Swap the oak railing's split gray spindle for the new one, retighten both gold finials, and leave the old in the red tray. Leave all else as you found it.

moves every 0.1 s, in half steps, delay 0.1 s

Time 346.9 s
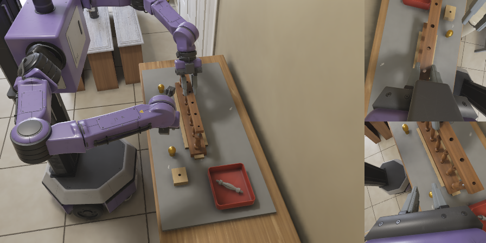C548 R486709433503587550600500493034e407652374 L508708472507588454401500485028e459659568

L500504500
L500510500
L500516500
L500520500
L500522500
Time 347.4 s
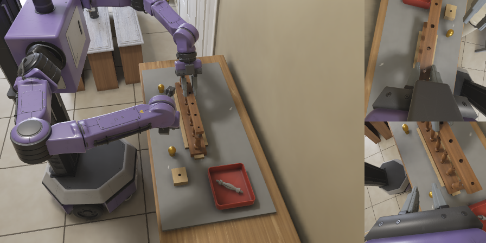C548 R486709433503587550600500493034e407652374 L508709472507588454401500485028e459660568

L500524500
L498524501
L498522501
L498520501
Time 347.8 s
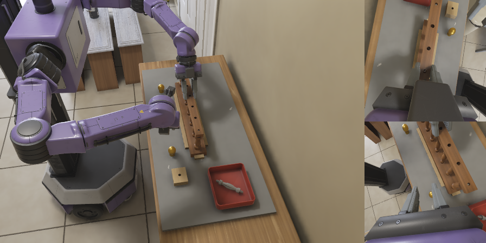C548 R486709433503587550600500493034e407652374 L508713472507588454401500485028e459662568

L500520500
L500518500
L500514500
L500508500
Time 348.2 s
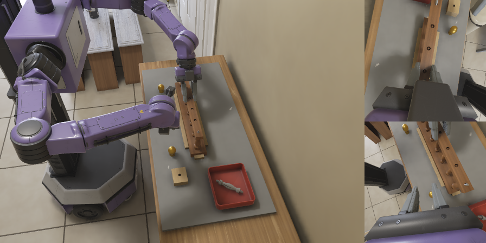C548 R486709433503587550600500493034e407652374 L508716472507588454401500485028e459664568

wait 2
L500504500
L500500500
hold
L500500500500500500518
hold
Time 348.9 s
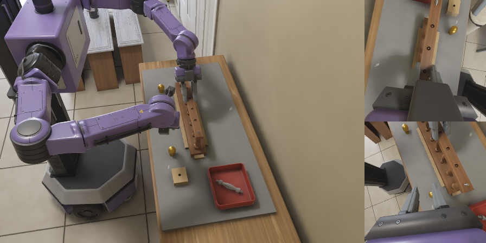C548 R486709433503587550600500493034e407652374 L508716472507588454401500485028e459664568

hold
hold
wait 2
R503506497492486496512 L500472504
R505514492485474493500 L496446512
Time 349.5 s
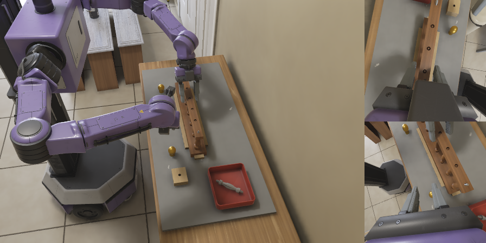C548 R486708433503587550600500493034e407652374 L508716472507588454401500485046e459664568

R507520489477462489500 L479430535510496503500
R508522486472458487500 L460436560519492506500
R508522486472456487500 L439458584529488509500
R508522486472456487500 L426480600536484510500
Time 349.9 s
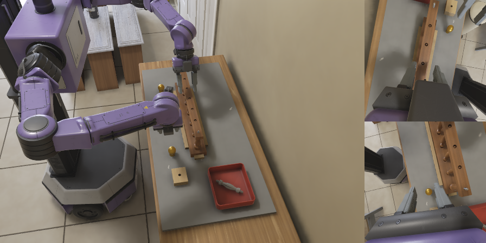C548 R487711432500591541599496510046e411650375 L505708475507590457401499483046e459658572

R510522486472456487500 L417500610539482513500
R510524488472456487500 L414514613541482513500
R510526486472456489500 L415534610539484513500
R508528488472456489500 L419554604536484512500
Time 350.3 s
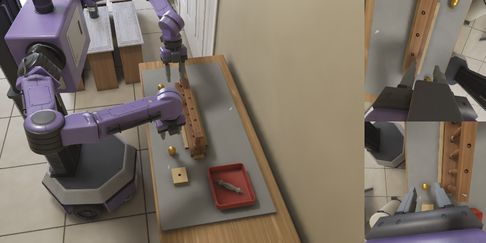C548 R489715429499597525593492537046e416648377 L492706493505597477404498473046e457650582

R508532486473456491500 L430578592531486510500
R507538489473456491500 L440592580526488507500
R505542490475460494500 L451590565521492505500
R502544493477464496500 L462574548516494503500
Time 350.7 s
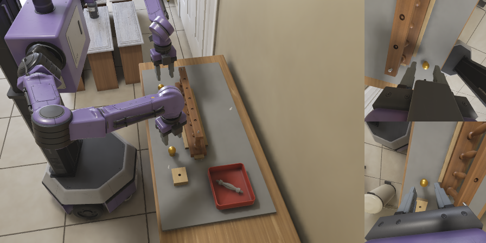C548 R490720427499599510581494559046e420646379 L481717507501600494406499466046e455649589

R500536496482472498500 L476550532
R499526498489480498500 L484532521507498502500
hold
R499506498
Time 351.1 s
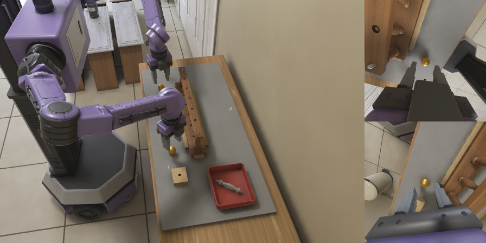C548 R490726427500600501571499570046e424645382 L477726513500600499407500464046e455652592

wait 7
R501498502
hold
hold
hold
R500518500498500501500 L500520500
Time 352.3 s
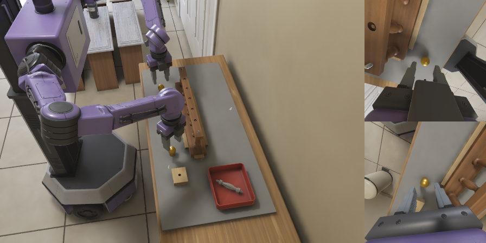C548 R490726427500600501570500571046e424645382 L477726513500600500407500464046e455652592

R498538501 L499538498
R498554501 L499556498
R498562501 L501560497
R500562500 L500562500
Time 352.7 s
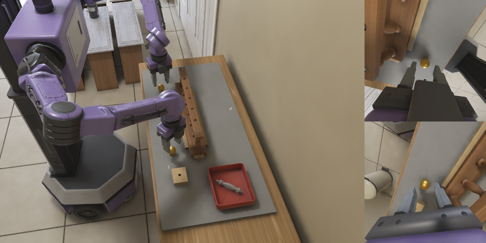C548 R490729427500600500570500571046e426645383 L477729513500600500407500464046e455654591

R498558501 L500558500
R498542501 L500542500
L500524500
hold
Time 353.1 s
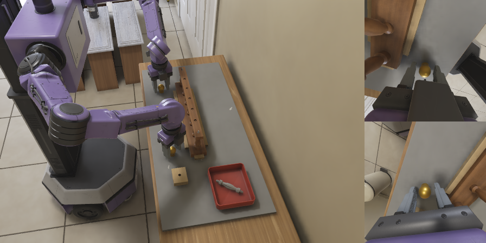C548 R490740427499600500570501571046e428648384 L477740513500600500407500464046e455659590

R497502499500500500460 L500502500500500500460
R498500501500500500460 L500500500500500500460
R500500500500500500460 L500500500500500500465
R500500500500500500490
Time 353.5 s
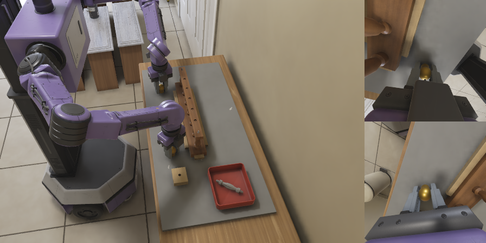C548 R490741427500600500570500571028e429648384 L477741513500600500407500464028e455660589

R500500500500500500490
R500500500500500500490
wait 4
R500490500 L500490500
R500478500 L500478500
R500460500 L500460500
R500448500 L500448500
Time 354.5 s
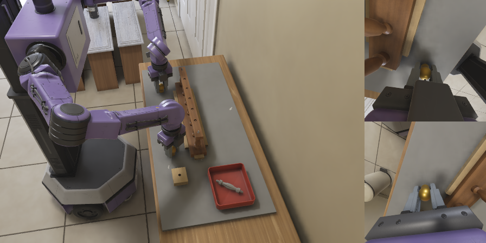C548 R490739427500600500570500571028e428648384 L477739513500600500407500464028e455659590

R500456500 L498456501
R498472501
hold
L500496500
